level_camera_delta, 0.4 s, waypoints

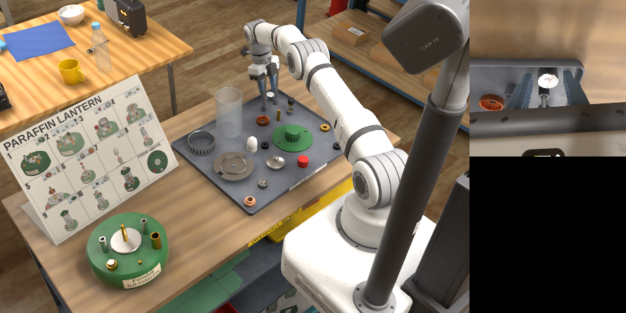R 120 1047 1409, 22 95 -21, 68 1 73, 44. Base. Camera 1074, 0 69 72, 100 0 0

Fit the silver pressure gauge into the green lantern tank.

R500500500500500500458 B501500499
